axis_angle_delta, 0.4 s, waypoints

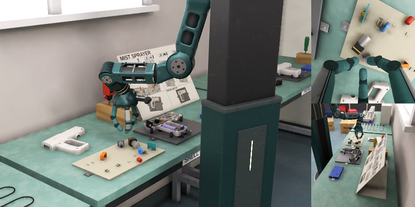R 327 173 84, -1 0 -100, -22 98 0, 21, tips 0 -19 152, 16 9 152, -17 10 152. Base. Camera -1048 878 674, 81 -50 -30, -52 -85 0

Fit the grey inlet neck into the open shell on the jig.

position: 0.5 1.0 -1.0; rotation: -0.04 0.01 -1.00 2.3; gripper: 4.5; thumb: 0.0 -1.4 0.0; index: 1.2 0.8 0.0; middle: -1.1 0.7 0.0
base: 0.0 0.0 0.0
